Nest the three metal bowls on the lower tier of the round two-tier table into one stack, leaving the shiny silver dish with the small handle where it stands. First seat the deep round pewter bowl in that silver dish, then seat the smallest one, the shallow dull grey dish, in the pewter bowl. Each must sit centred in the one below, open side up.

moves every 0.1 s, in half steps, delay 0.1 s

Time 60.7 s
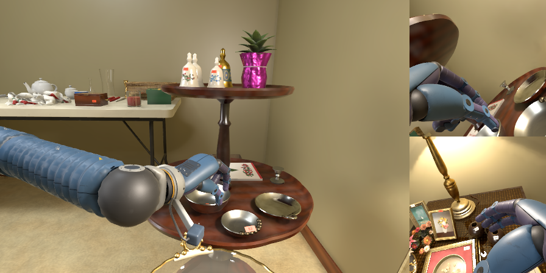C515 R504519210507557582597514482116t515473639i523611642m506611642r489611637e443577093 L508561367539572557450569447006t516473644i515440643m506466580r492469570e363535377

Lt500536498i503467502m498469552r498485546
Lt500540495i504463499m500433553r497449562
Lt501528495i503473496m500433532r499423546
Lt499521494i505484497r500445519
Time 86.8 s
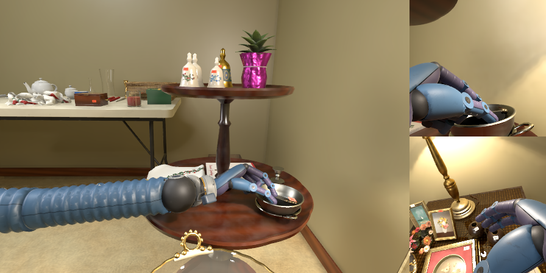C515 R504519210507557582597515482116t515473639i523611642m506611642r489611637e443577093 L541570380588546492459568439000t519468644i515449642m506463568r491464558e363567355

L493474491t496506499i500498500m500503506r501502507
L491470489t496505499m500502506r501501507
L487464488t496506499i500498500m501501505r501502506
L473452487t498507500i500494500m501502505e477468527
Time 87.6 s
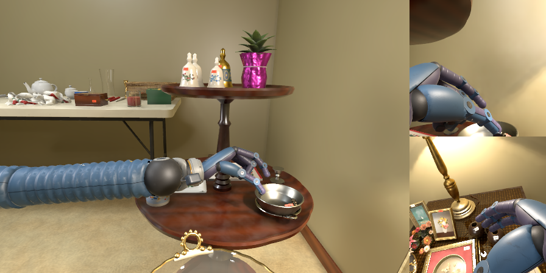C515 R504519210507557582597515482116t515473639i523611642m506611642r489611637e443577093 L531557377588546492459568439015t517482645i515435642m506469574r492469570e352557363

L404476509i500495500m500499503e412482495
L419478506e425486491
L437484504m500498502e443490491
L464490502m500498502e469498492
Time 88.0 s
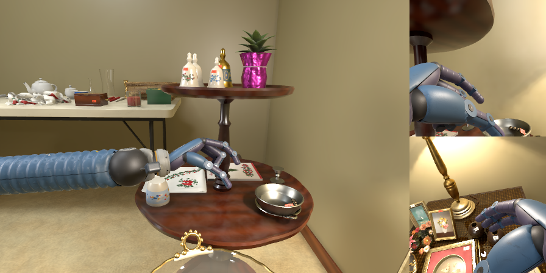C515 R504519210507557582597514482116t515473639i523611642m506611642r489611637e443577093 L512553379588546492459568439026t517489644i515426642m506469577r492469570e334552363

Lm500498503e490502497
L498494500
hold
Lt498502500
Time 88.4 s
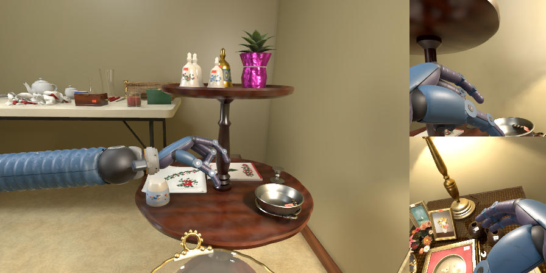C515 R504519210507557582597515482116t515473639i523611642m506611642r489611637e443577094 L508552379588546492459568439028t517489644i515426642m506467579r492469570e329551362

Lm501499501
L498494498
hold
hold
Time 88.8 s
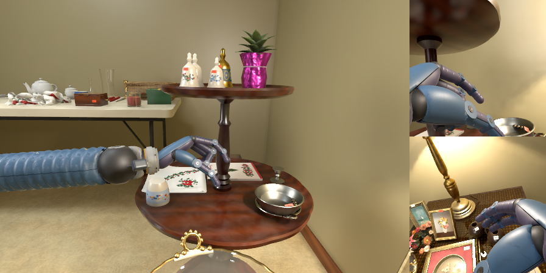C515 R504519210507557582597514482116t515473639i523611642m506611642r489611637e443577094 L508552379588546492459568439030t516491644i515426642m506466580r492469570e329551362

hold
hold
hold
hold
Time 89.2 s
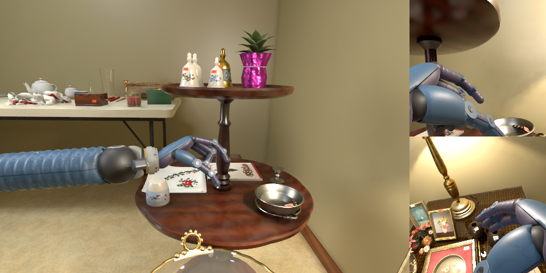C515 R504519210507557582597514482116t515473639i523611642m506611642r489611637e443577093 L508552379588546492459568439030t516491644i515426642m506466580r492469570e329551362

done
